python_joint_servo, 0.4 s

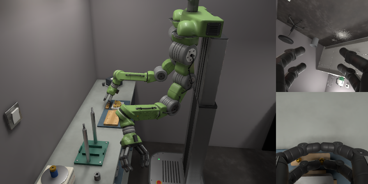R joints -7 -5 35 64 20 -81 120, 596 -149 828, 44 0 -90, 0 -100 0, 0, tips 18 -8 130, 18 4 131, -18 10 131, -18 -11 131. L joints 40 -12 35 85 99 108 140, 285 611 956, -30 70 -64, -78 -57 -26, 66, tips 18 41 147, 18 -41 147, -18 -41 147, -18 41 147. Torso joints 777. Base. Camera 228 1288 1711, 7 -87 -48, -100 -9 1
right.servo_j([-0.118, -0.093, 0.614, 1.124, 0.344, -1.406, 2.102])
right.gripper.move(0.000)
right.move_thumb(0.018, -0.008, 0.130)
right.move_index(0.018, 0.004, 0.131)
right.move_middle(-0.018, 0.010, 0.131)
right.move_ring(-0.018, -0.011, 0.131)
left.servo_j([0.705, -0.215, 0.616, 1.489, 1.723, 1.885, 2.451])
left.gripper.move(0.066)
left.move_thumb(0.018, 0.041, 0.147)
left.move_index(0.018, -0.041, 0.147)
left.move_middle(-0.018, -0.041, 0.147)
left.move_ring(-0.018, 0.041, 0.147)
torso.move(0.777)
base.move(0.000, 0.000, 0.000)

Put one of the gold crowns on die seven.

right.servo_j([-0.134, -0.283, 0.729, 1.295, 0.386, -1.530, 2.159])
right.move_thumb(0.018, -0.006, 0.129)
right.move_index(0.018, 0.001, 0.129)
right.move_middle(-0.018, 0.005, 0.129)
right.move_ring(-0.018, -0.006, 0.129)
left.servo_j([0.705, -0.216, 0.616, 1.490, 1.724, 1.885, 2.451])
